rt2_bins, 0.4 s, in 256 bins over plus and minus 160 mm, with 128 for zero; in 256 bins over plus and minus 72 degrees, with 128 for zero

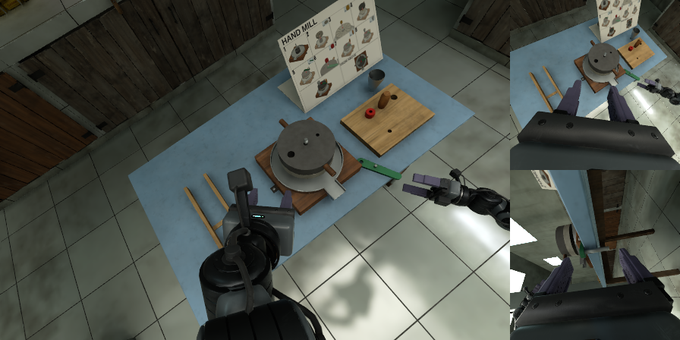R 304 -363 -23, 100 4 -1, -1 0 -100, 86. L 637 -27 442, 19 -65 -73, -96 -27 -1, 50. Base. Camera 539 77 867, 31 -31 -90, -90 -39 -18

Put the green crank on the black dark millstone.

0 140 129 128 128 128 128 22 128 128 128 128 128 128 121 128 128 128
